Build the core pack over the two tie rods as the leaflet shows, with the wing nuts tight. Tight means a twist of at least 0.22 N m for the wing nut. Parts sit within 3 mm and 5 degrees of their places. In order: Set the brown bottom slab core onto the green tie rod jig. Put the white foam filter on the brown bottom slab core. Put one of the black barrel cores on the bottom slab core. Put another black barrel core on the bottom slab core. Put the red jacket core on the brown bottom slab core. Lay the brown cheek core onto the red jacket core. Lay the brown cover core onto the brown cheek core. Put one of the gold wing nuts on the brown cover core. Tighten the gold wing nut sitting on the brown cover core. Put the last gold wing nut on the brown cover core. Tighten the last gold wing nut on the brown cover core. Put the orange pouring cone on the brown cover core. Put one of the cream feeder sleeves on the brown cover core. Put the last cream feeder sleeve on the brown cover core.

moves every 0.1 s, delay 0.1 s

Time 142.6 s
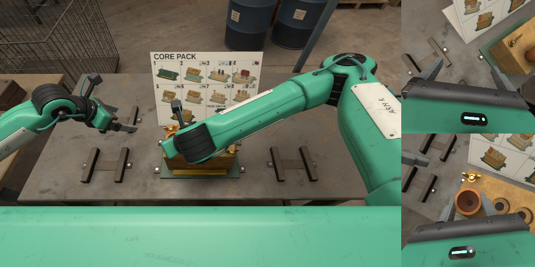C557 R481628325467580550583500556054e585572330 L437626345539582541572500431110e351594257 E500557

hold
hold
R501497499
R501490499e499489502
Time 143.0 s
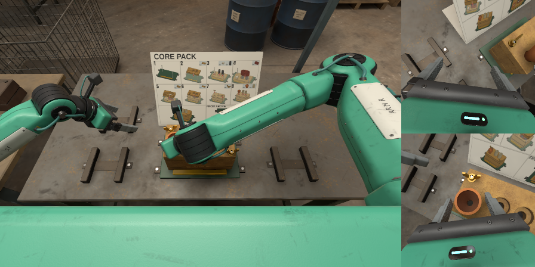C557 R481628325467580550583500556074e585572330 L437626345539582541572500431110e351594257 E500557

R501481499e499486502
R501472496e499484502
R501467492e498479503
R501465484
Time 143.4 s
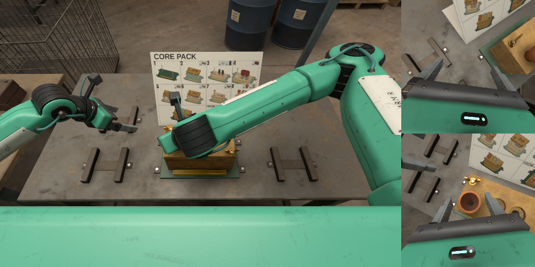C557 R481619324467580550583500556074e584566331 L437626345539582541572500431110e351594257 E500557

R501464477
R501467474
R501471476
R501477481
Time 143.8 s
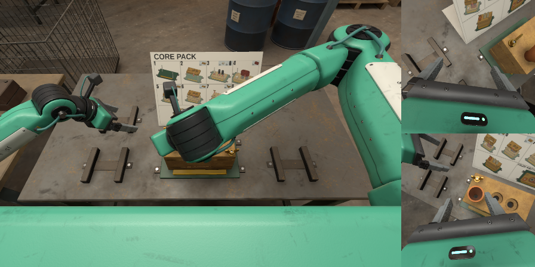C557 R480604314466580550583500556074e580558333 L437626345539582541572500431110e351594257 E500557

R501484486
R501491493
hold
hold
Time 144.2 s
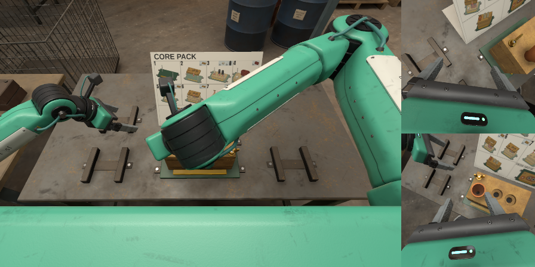C557 R480598310467580550583500556074e576554333 L437626345539582541572500431110e351594257 E500557

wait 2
B500499501
B501494507
B504485519
B508474533
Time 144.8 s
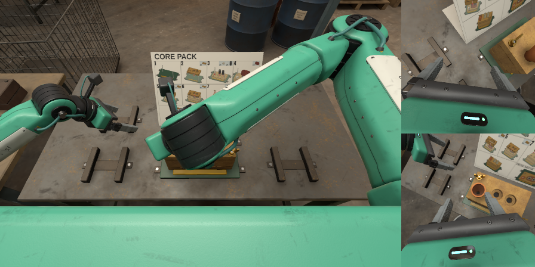C557 R481598310467580550583500556074e577554333 L437626345540582541572500431110e351594257 E500557

B511463546
B513455556
B515449564
B517445570
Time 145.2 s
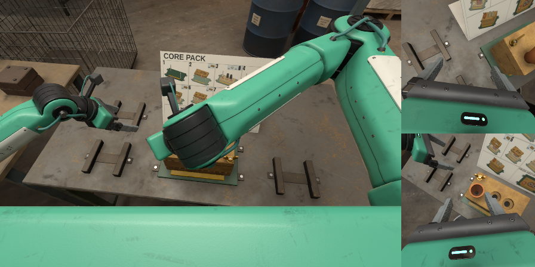C557 R481598310467580550583500556074e577554333 L437626345539582541572500431110e352595258 E500557

B518443573
B518444572
B517445570
B515449564
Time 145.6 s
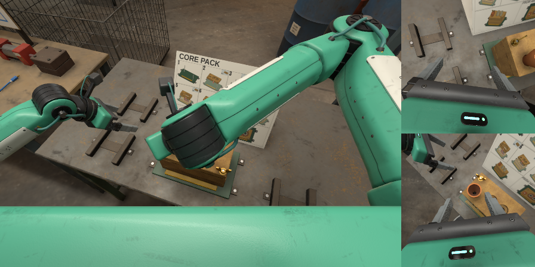C557 R480598310467580550583500556074e576554334 L437626345539582541572500431110e351594257 E500557

B513457555
B510465544
B507474533
B504485520
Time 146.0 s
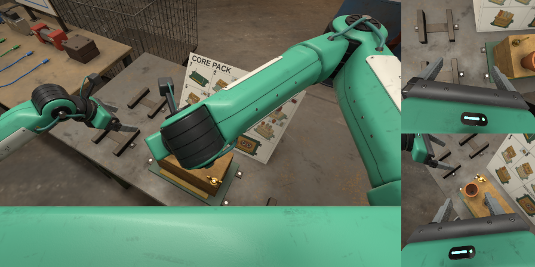C557 R480598310466580550583500556074e575554333 L436626345539582541572500431110e350594257 E500557

hold
hold
hold
hold
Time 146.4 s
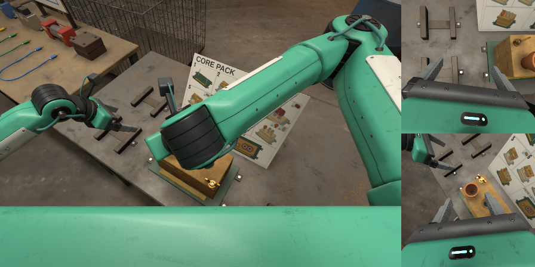C557 R480598310467580550583500556074e575554333 L437626345539582541572500431110e351594257 E500557

hold
R511497506
R519495514499499500500
R529493522499499499500
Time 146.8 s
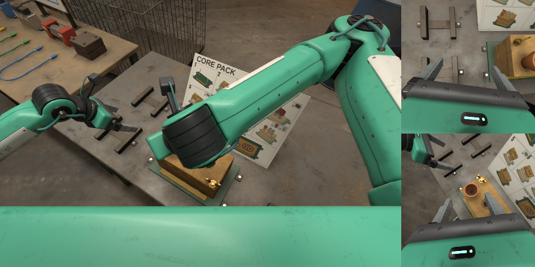C557 R482598311467580550583500556074e578554333 L437626345539582541572500431110e351594257 E500557

R536491528499499499500
R540491531498499499500
R540492531498498499500e560494475
R539492531499498499500
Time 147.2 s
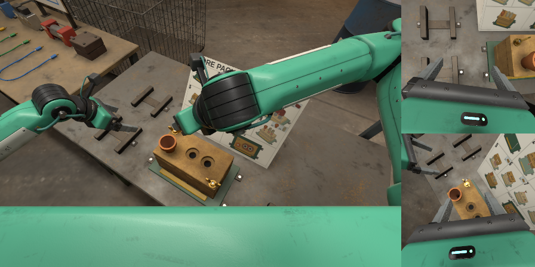C557 R496595323467582547582500557074e602552326 L437626345539582541572500431110e351594257 E500557

R539493531499499499500
R540495531498499499500
R541496532498499499500
R540497532499499499500e533500472
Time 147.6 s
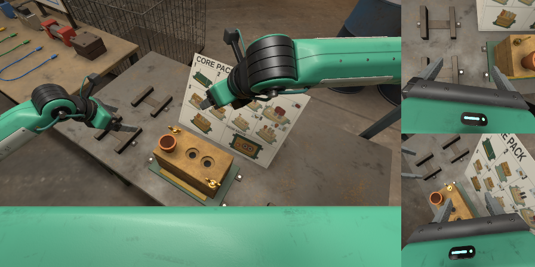C557 R513592337467583544580500559074e625551314 L437626345539582541572500431110e351594257 E500557

R540498532499499498500e528498474 Le500499501
R540498531499499498500e524500476
R539499531499499499500e519503479
R540499533498499499500e516502481 Le500499501
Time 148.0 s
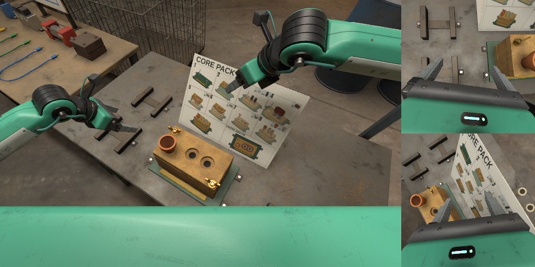C557 R531592352468585542579500561074e638551302 L436626345539582541572500431110e350594257 E500557

R540500532498498499500e513501485 Le501504501
R539500531499498499500
R539500532499499498500
R539504532499499498500
